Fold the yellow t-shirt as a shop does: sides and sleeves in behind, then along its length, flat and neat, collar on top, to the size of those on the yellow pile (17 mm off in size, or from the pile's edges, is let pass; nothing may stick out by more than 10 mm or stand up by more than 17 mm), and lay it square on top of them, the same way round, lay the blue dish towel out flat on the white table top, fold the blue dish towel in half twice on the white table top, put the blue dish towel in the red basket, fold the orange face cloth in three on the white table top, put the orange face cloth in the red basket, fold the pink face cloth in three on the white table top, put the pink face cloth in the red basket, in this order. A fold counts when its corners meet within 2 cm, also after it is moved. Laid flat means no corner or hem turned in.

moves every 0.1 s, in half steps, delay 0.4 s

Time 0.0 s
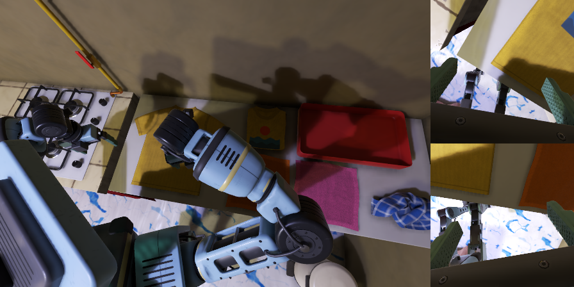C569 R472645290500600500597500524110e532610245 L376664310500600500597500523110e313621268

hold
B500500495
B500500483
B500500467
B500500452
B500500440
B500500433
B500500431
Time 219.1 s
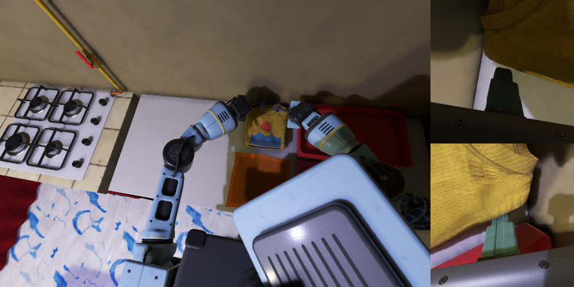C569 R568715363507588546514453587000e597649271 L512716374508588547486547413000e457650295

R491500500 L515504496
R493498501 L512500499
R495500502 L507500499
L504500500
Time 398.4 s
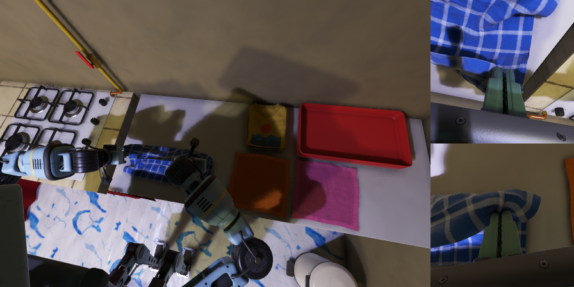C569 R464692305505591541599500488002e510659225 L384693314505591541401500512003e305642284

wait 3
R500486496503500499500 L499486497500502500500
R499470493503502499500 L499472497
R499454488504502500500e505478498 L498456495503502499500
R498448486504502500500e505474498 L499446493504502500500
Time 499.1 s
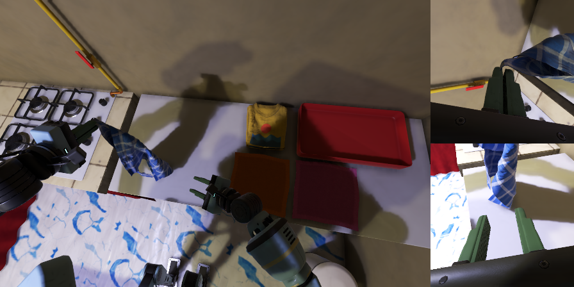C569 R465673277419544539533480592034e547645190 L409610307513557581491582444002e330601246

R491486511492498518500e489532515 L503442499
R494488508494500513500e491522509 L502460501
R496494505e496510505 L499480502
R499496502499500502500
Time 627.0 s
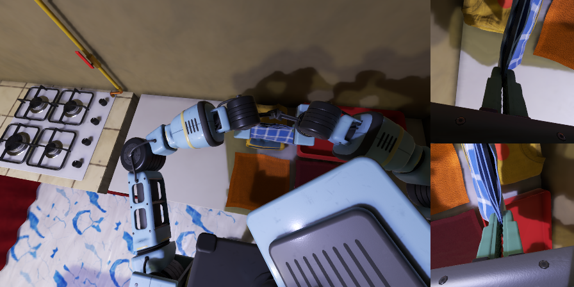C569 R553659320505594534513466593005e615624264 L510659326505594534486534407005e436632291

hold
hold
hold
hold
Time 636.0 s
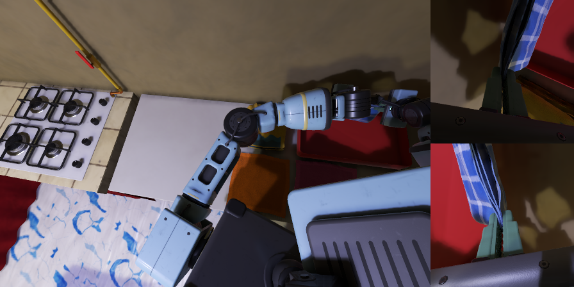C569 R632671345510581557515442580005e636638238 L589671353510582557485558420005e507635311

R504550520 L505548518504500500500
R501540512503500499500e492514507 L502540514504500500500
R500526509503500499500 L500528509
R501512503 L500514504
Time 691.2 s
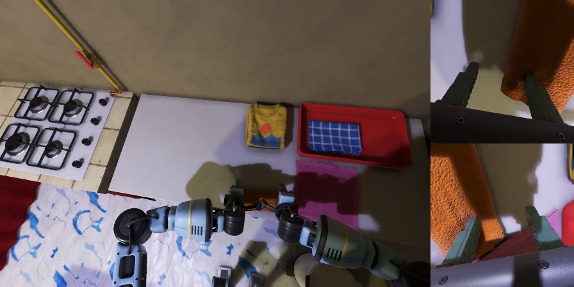C569 R548717275509582556512443581060e610656212 L503717279508582557488557419060e423658242

R496502474 L498500479
R496502474 L498502479
R497502472 L496502479
R497500472 L496502479
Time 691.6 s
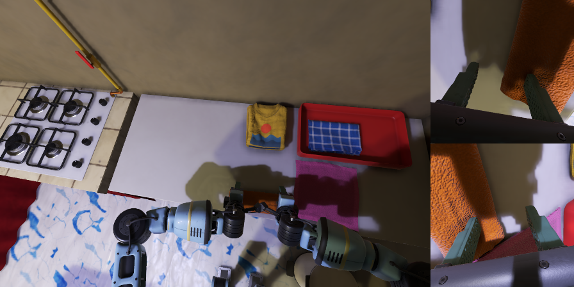C569 R547717272509582556512443581060e611656211 L502717276508582557488557419060e423658242

R496500479 L497500483
R498502486 L499500488
R499502493
L501502498
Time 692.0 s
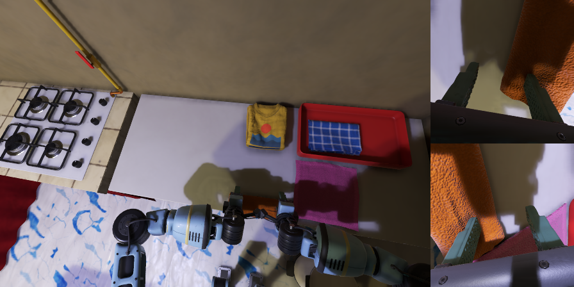C569 R547717267509582557512443581060e612657210 L502717273508582557488557419060e422659242

hold
hold
R498496495 L499496497
R497492492 L499492493
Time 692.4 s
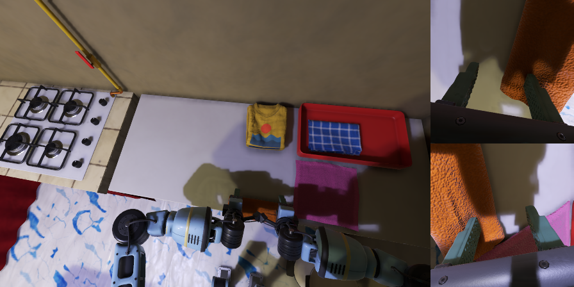C569 R546717263509582556512443581060e613657210 L501717270508582557488557419060e421659241

R499486493 L498486495
R501482498 L499482497
R500480500e501480503 L500478500
R500480500e501482503 L501480503
R499486502 L501488503
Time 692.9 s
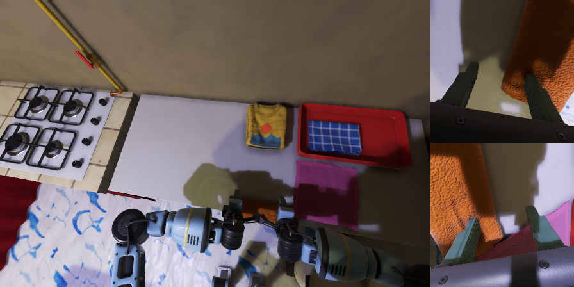C569 R546716262509582556512443581060e613657210 L501716269508582557488557419060e421659241

hold
hold
hold
R500500489504500500500 L496498489505502498500
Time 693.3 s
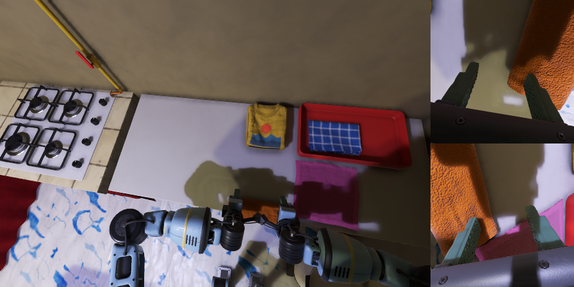C569 R546712262509582556512443581060e613654210 L501712269508582557488557419060e421657242

R502498477512500499500 L493498477512502497500
R503496464519500497500 L490498465517500497500e495504498
R505494456523500497500 L488496457521500498500
R504496451523500497500 L487496455523500497500
R504500453523500497500 L487500455524500495500
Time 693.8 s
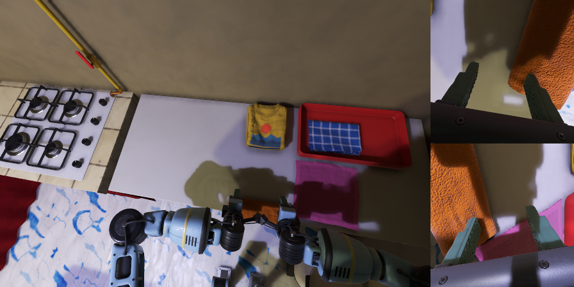C569 R546712261509581557512442580060e614654210 L501711268509581558488559420060e420657242

R503504455526500496500 L486504458526502496500
R506510459526500496500e495528496 L487510461526502496500
R506518463526500496500 L489520466526500496500
R505526469528500497500 L489528471526500496500
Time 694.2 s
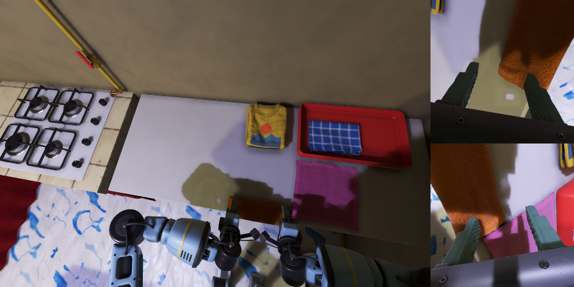C569 R547711252511571569511430571060e616657207 L499711260510571569489570429060e419659241

R506534476528500497500 L490534478528500497500e521538492
R507536485526500496500e490552484 L491536485528500497500
R504534495526500496500e493558477 L495534498527500494500e512544483
R505532504526500496500e494556473 L499532506526500496500e501550478
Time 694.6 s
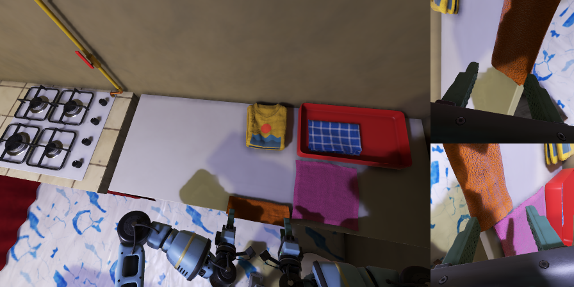C569 R548713243512557582508418556060e615664206 L496713251513557581491582444060e421666240

R502524510521500496500e495542476 L500524509521500496500e498542479
R500516509516500498500e497528483 L501516507514500498500e496528485
Re500512491 L499508506507500499500
hold
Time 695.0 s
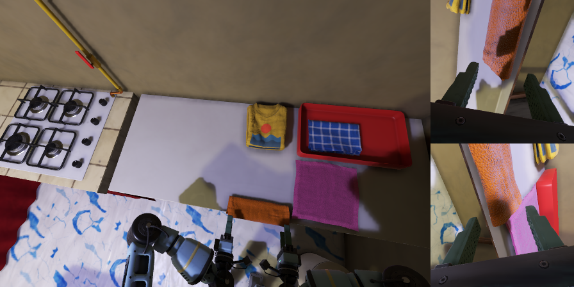C569 R549720240514541590506409541060e613675203 L494719248514541590494591460060e424674237

R501500503 L500500500
hold
R499500502501500498476 L502500501500500500476
R502500505 L501500507e495502498
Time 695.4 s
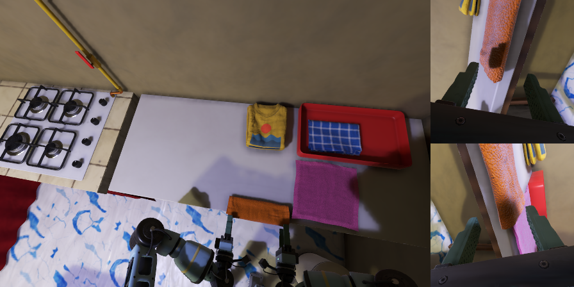C569 R549724242514528595504404527060e612682199 L494724250515528595496596472060e424681234

R503498512e508504493 L502498514e489504495
R504496521e512504488 L502496521e486504496
R503496523e509502491 L503496523499500502500e488502497
R504496521 L504496521
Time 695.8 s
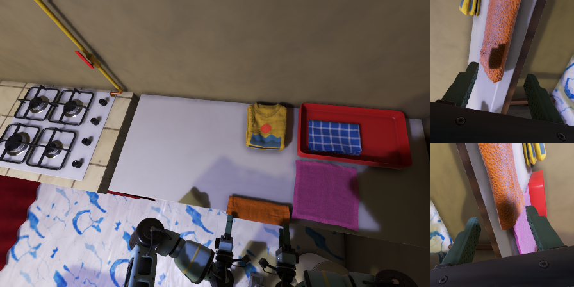C569 R549724242514527595504404527056e612682199 L494724250515527595496596473057e424681234

R502498514 L502498514
L501498507
R500500504
hold
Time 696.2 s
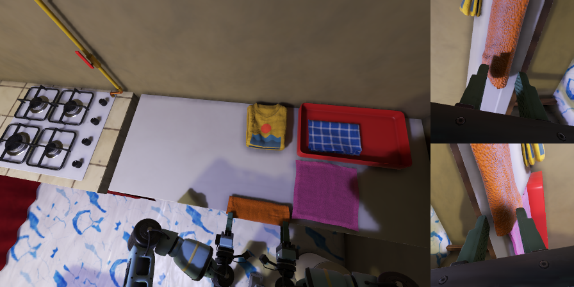C569 R550724246514527595504404527036e614682197 L495723254515528595496596473036e422681233

hold
R501498503500500500494 L500500500500500500494
hold
R500494504502500501494 L500498500500500500494
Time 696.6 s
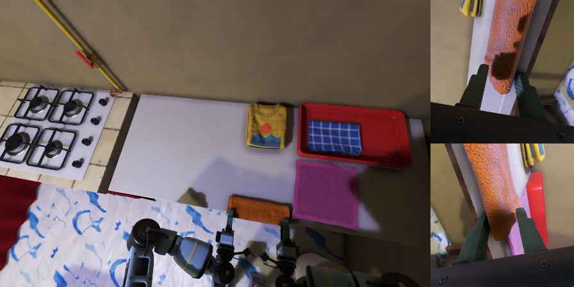C569 R550723247514527595504404527036e614682197 L495723256515528595495596473036e421681233

hold
R499492506503500499494 L499498502500500500494
L499498502
R501492507503500499494 L499498502500500500494
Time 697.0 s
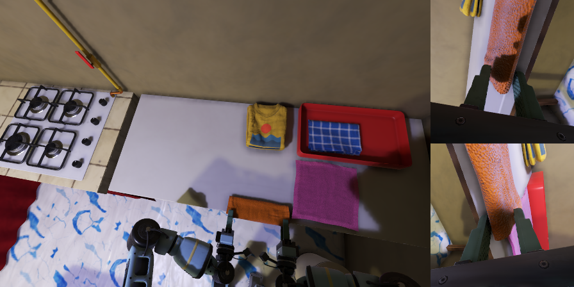C569 R550724247514529595504404528026e614682197 L495723256515528595495596473024e421681233

L500500500
R501496507502500501495 L500500500500500500496
hold
R501496507503500499496 L500500500500500500497
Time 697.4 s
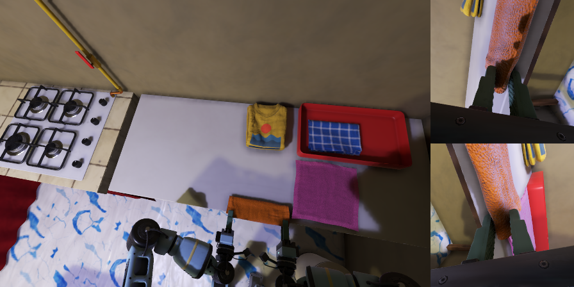C569 R550723247515529595504404528015e614682197 L495722256515528595495596473013e421681233

hold
hold
hold
R501496507502500501497
